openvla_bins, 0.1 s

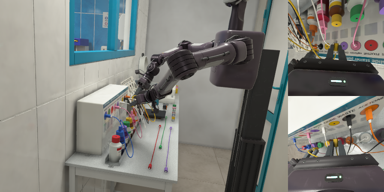R -55 2 1402, -55 83 -9, 20 23 95, 14. L -63 47 1278, -69 33 65, -67 6 -74, 14. Base. Camera 555, 8 -97 -22

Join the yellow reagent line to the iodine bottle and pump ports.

119 133 130 127 124 129 0 125 138 131 133 126 129 0 128 128 128
